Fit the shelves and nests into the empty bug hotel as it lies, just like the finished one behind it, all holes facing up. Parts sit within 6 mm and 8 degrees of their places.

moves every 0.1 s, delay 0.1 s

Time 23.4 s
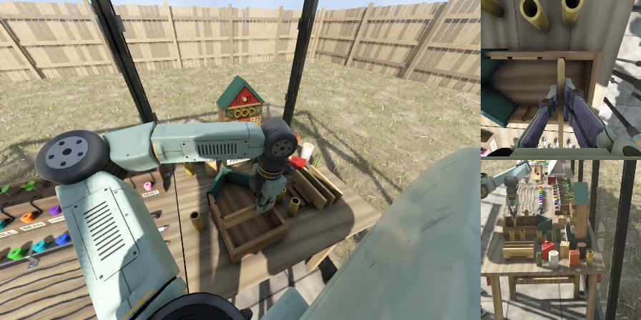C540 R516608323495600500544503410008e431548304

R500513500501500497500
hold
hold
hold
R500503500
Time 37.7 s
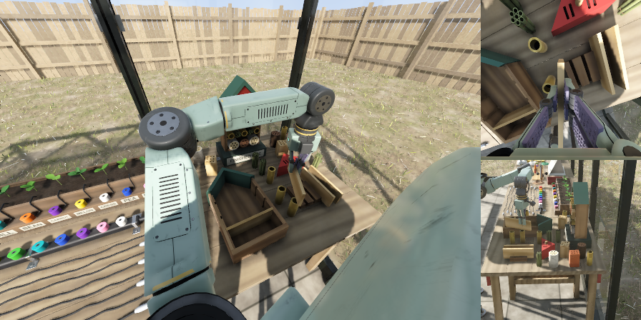C540 R545598353500600501600500491008e463545322

R464501479499534501500
R463500479499534500500
R464500479499533500500
R461501477499534501500
R460502476499533501500
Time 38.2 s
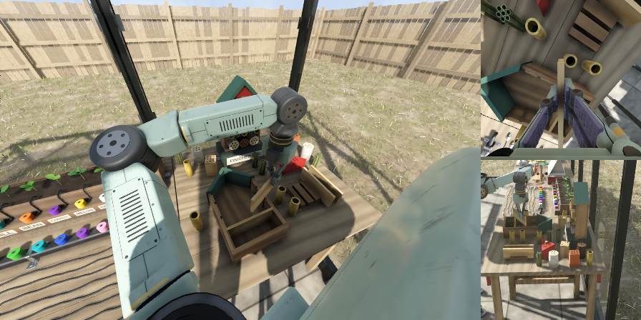C540 R525598341500600501575500433008e442551314

R463506479499527500500e467507475
R470511483499521500500e472502475
R481516489499512501500
R491519495499504501500
R497514498
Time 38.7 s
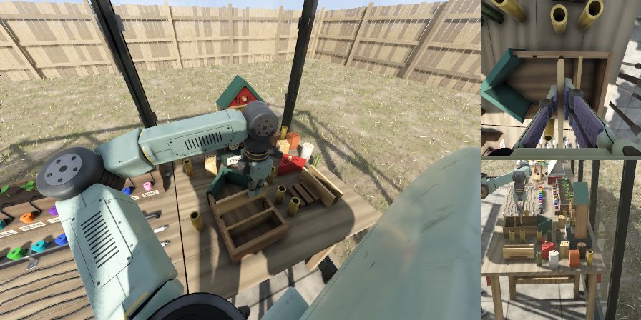C540 R509603332500600500544500410008e426556302

hold
hold
hold
R504502503499500502500
R508503504498500504500
R506506503
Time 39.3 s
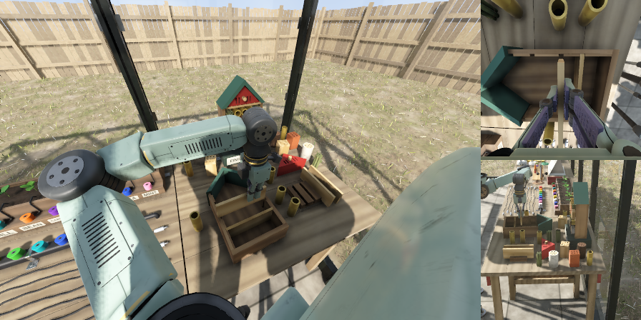C540 R510606332498600499544500410008e426557303

R503507501
R501505501
R502503501
R501505501501500499500
R499508500502500497500
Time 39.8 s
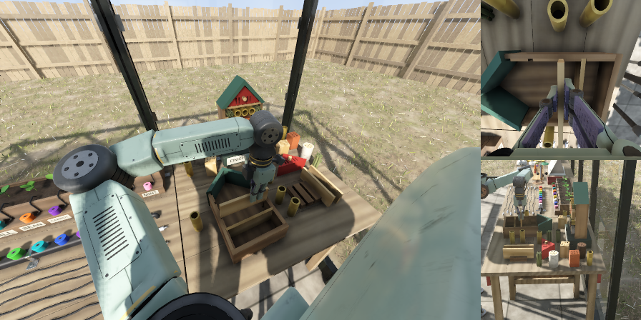C540 R512609333496600498544500410008e429557306

R499507500
hold
hold
hold
R500510500
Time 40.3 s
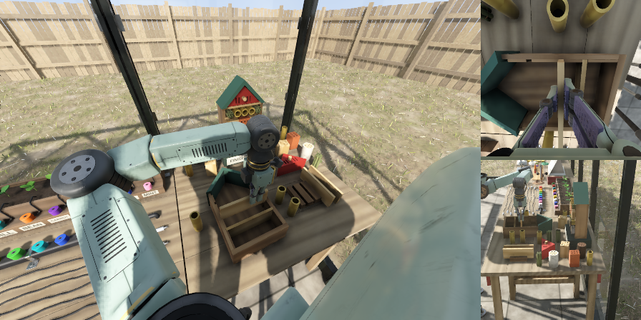C540 R511611333499600499544500410008e427559305

R499521500501500499500
R499526500
R500524500
R500518500
R500511500
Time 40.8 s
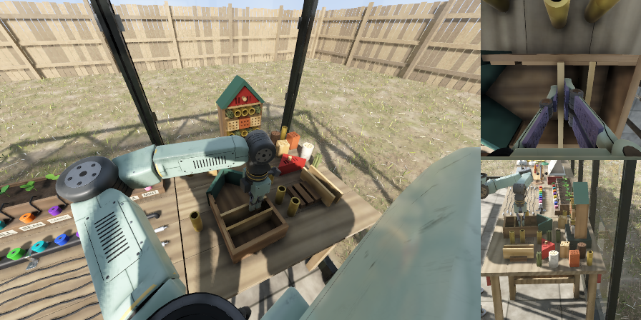C540 R511622332499600500544500410008e426564305

hold
R500501500
hold
hold
R500500500500500500514
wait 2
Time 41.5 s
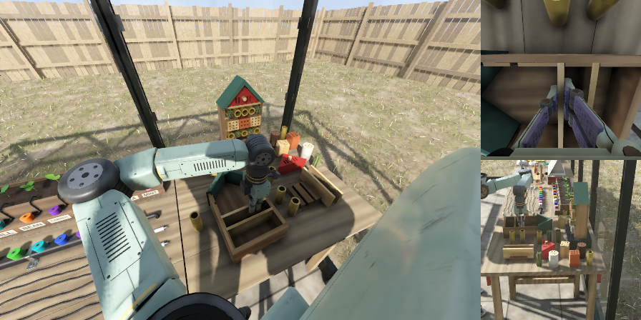C540 R511624332499600500544500410008e425566305

hold
hold
hold
R500493500
R500480500
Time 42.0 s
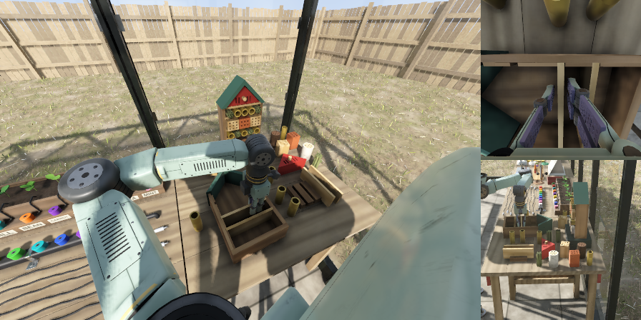C540 R511624332499600500544500410023e425566305

R501469501500499500500
R505463503500498500500
R516466509500492500500
R531477518500482500500e531481521
R544487524500473500500e542483528
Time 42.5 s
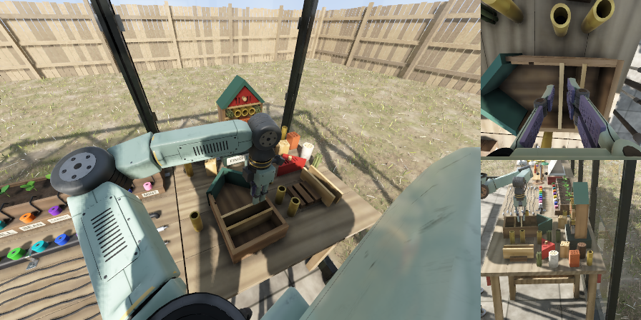C540 R514608334500600501549501413023e429557306

R548495527500468500500
R547499527500466500500
R546501526501465499500
R545501525501464499500
R544501525501464499500
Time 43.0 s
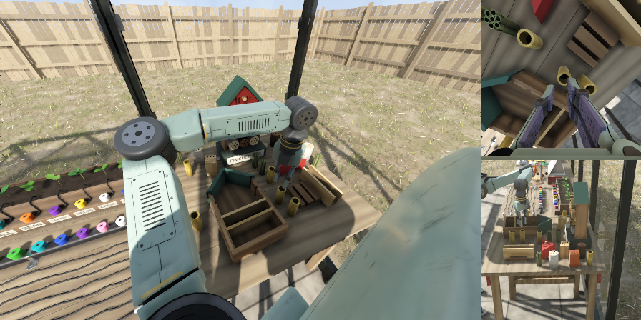C540 R538605348499600499589500454022e453549319

R544501525501465500500
R547501527501465500500
R548502528501467499500
R546505527501471499500
R537511522501478500500
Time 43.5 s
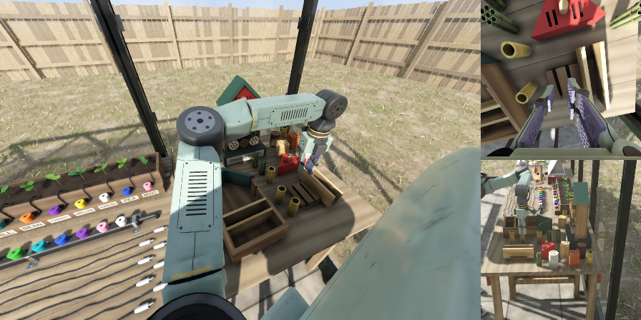C540 R564605362500600499598501517023e481547326

R522520513501488500500
R508520506
R502511503
hold
hold
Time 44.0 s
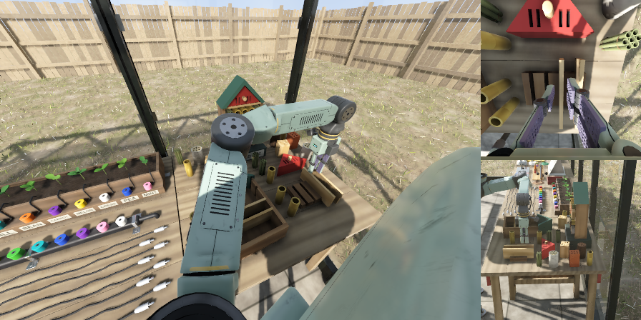C540 R575612369500600500593500538022e494551328

R499500500
R500505500
R501513499
R500518499
R500519500
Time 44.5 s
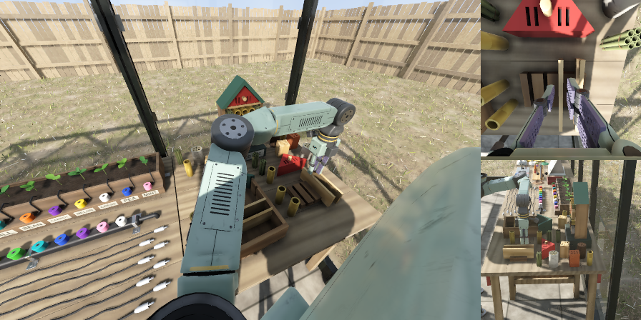C540 R575614369500600500593500538023e494553328

R500519500
R501518500
R500513500500499500484
R500507500
hold
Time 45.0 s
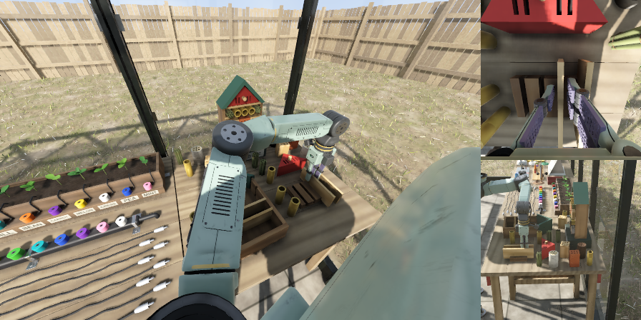C540 R575624369500600500592500538021e494557330

hold
hold
hold
R500500500500500500497
R500500500500500500497
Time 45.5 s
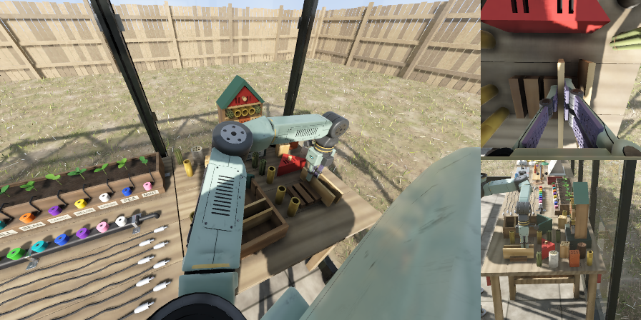C540 R575624369500600500592500538009e494557330

R500500500500500500497
hold
R500498500
R500487500
R499474500
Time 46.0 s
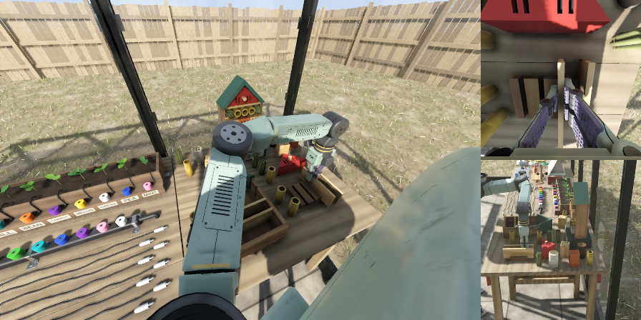C540 R575624369500600500592500538008e494557330

R496465498
R491461496500501500500
R484462495500505500500
R474466492500511500500
R461474488500520500500
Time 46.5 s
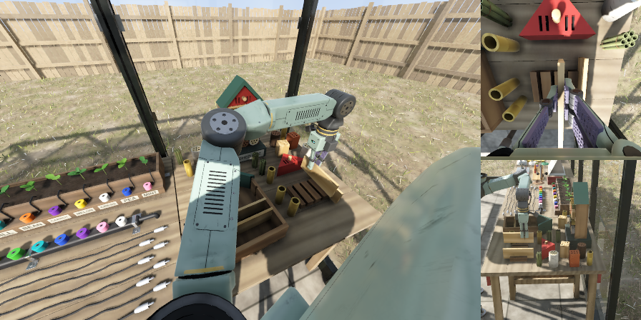C540 R569604367500600500594500533008e490548327

R452483485499528500500
R448491484499533501500e447501491
R448497484499535501500
R451501484499535500500
R452501484499534500500
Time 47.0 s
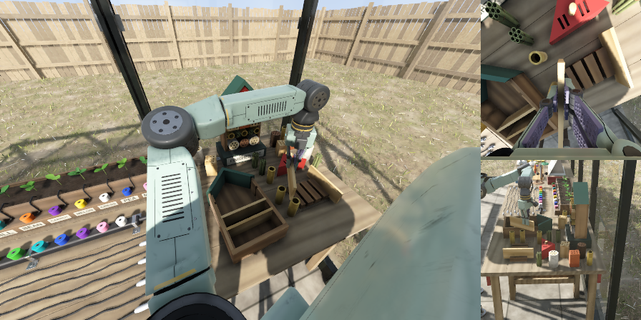C540 R544598359500600501598500479008e464545322

R451501484499535501500
R450501485499535501500
R447501484499535500500
R447501483499532500500
R453505485499527500500
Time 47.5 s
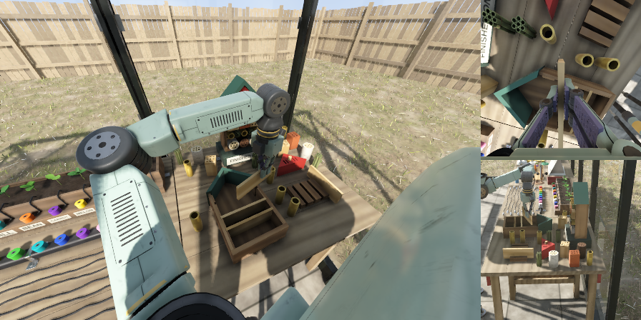C540 R516598350501600501565500424008e439551311

R463511488499520501500
R478517493499511501500
R489519497
R497513499
hold
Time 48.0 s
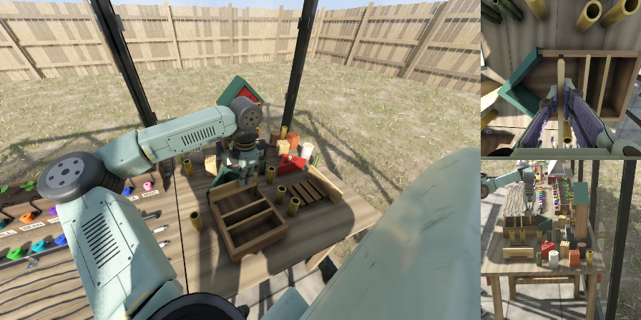C540 R502605345500600500544500410008e425559302

hold
hold
R504502502499500502500
R507504504498500504500
R506505503498500503500
R502507501
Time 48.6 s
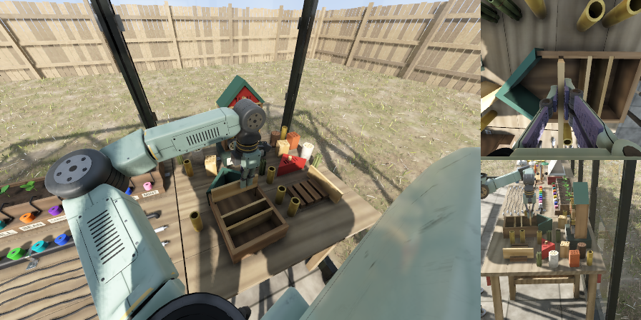C540 R504606346497600498544500410008e427558304

R501505501
R502503501
R501505501501500499500
R500508500502500497500e494510497
R500507500e494509497
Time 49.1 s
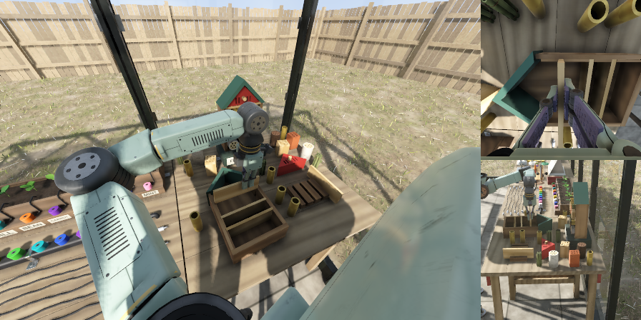C540 R505609346497600498544499410008e428559305

Re497505499
hold
hold
R500511500500500499500
R500522500501500499500
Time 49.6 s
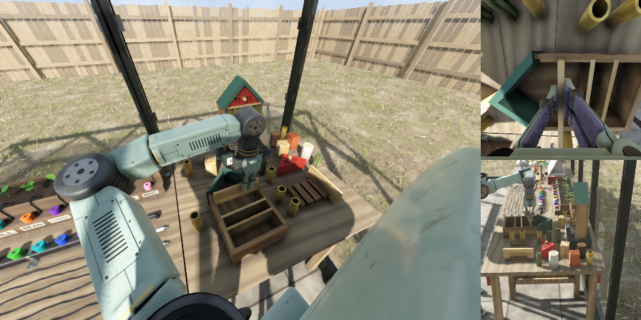C540 R505611346499600499544500410008e426562305

R499526500
R500523500
R500517500
R500511500
hold
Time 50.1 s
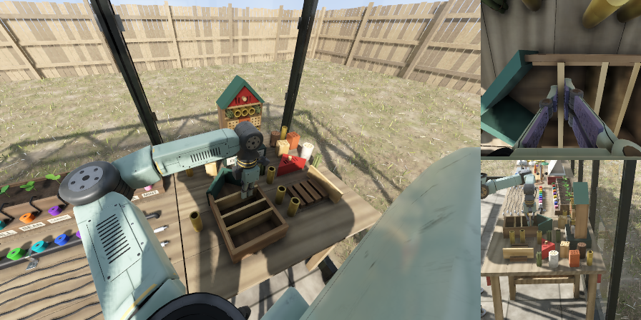C540 R504622346500600500544500410008e425568304

hold
R500500500
hold
R500500500500500500514
hold
hold
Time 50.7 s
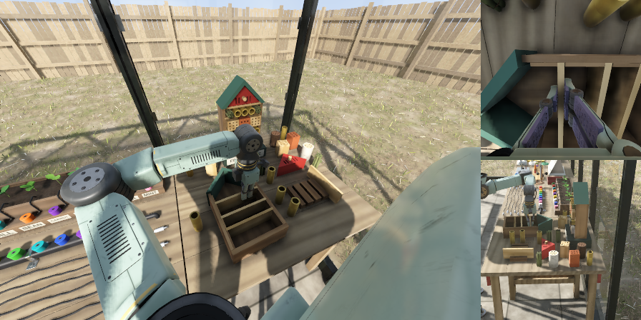C540 R504624346500600500544500410009e425568304

hold
R500498500
R500486500
R501473500
R505464501500498500500
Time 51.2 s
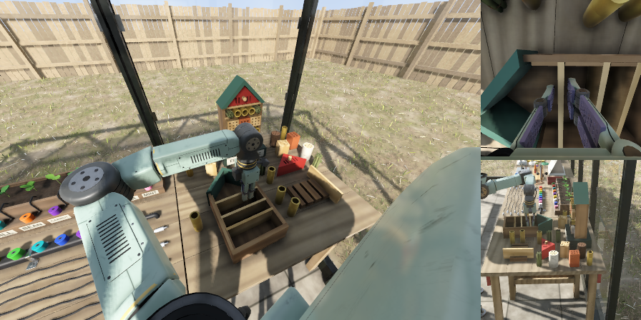C540 R504621346500600500544500410022e425567304

R511462504500495500500
R528471510499488500500
R546482515499479500500
R558493519500471500500
R559499520501467500500
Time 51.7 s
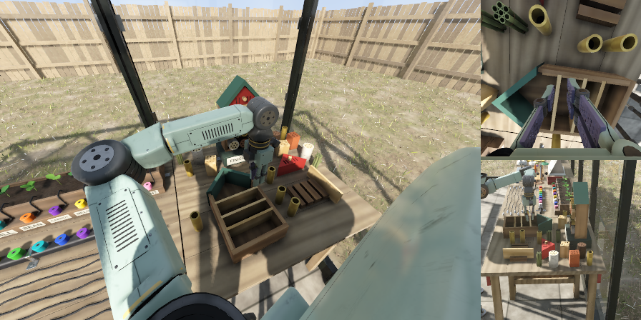C540 R516605350500600499560499420023e436556311

R558500519501465500500e553491525
R558500519501463500500e555494522
R558501519501463500500
R559501519501463499500
R559501519501464499500
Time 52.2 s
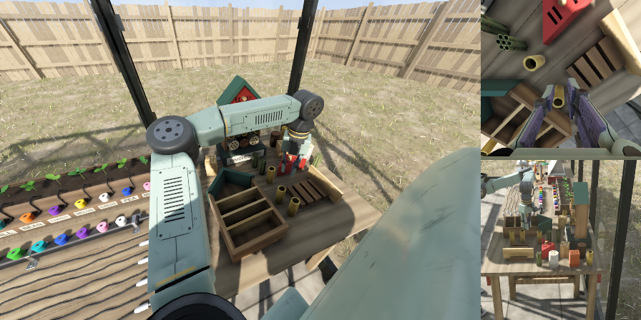C540 R548604361499600499596500474023e466551325

R559501520501466500500
R557503519501470500500
R553507518502474500500
R534516512502484500500
R518522507501493499500
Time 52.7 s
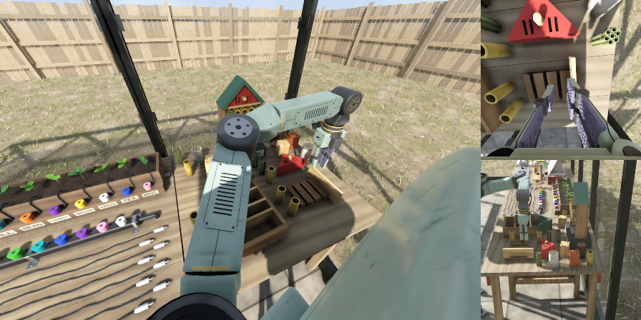C540 R579605371499600499595501532023e501552328

R505517504
hold
R500501500501500500500
hold
R500502500
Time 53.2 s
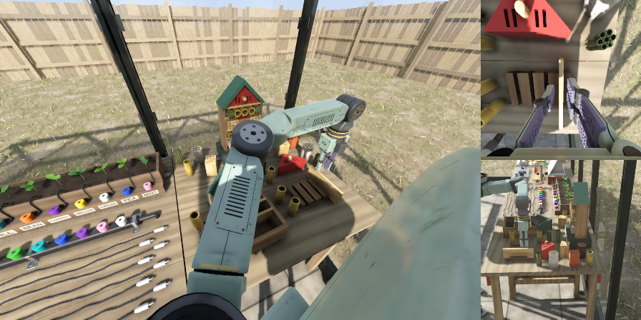C540 R584612373500600500593500538023e505555328

R500508500
R500516500
R500520500
R500520500
R500518500
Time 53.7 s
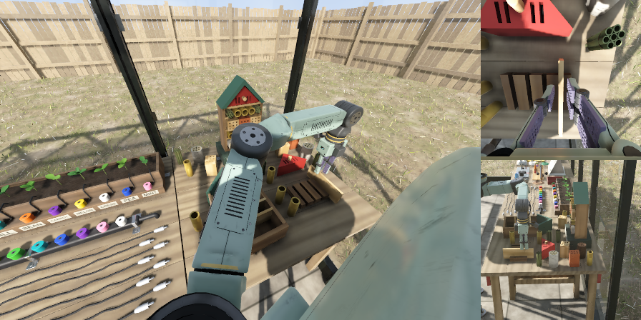C540 R584617373500600500593500538023e505558329

R500516500500500500484
R500510500
R500504500
hold
hold
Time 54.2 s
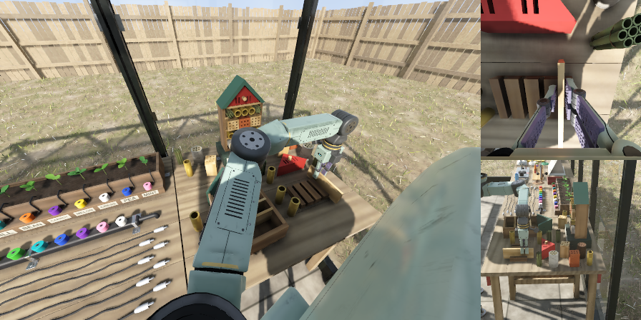C540 R584624373500600500593500538011e505561330

hold
hold
R500500500500500500497
R500500500500500500497
R500500500500500500497
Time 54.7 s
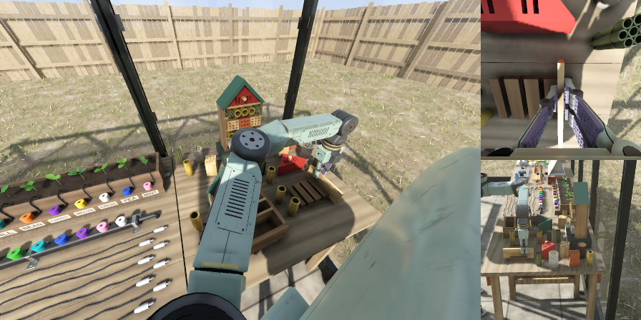C540 R584624373500600500593500538008e505561330

hold
R500493500
R501480500
R500467499
R499459499
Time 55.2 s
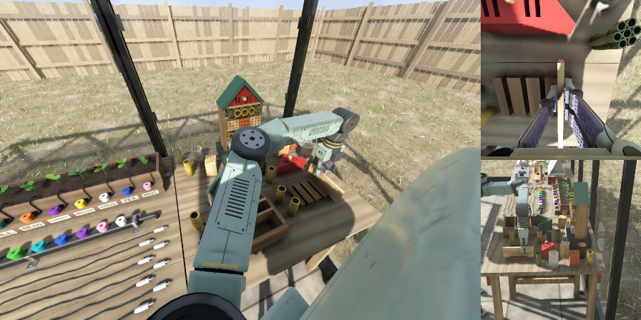C540 R584620372500600500592500538008e505559329

R492459499500502500500
R484461497500505500500
R469469494500511500500
R453481491499520500500
R442491490499527500500
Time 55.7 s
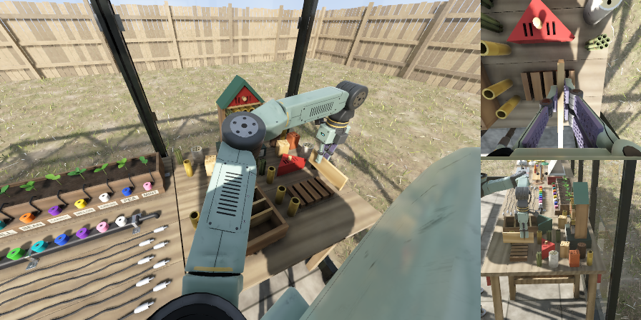C540 R577600371500600501595500530008e498549327

R439497489500531500500
R439500488500534501500
R438501488499536501500
R440501488499535501500
R438501488499536501500e445512483
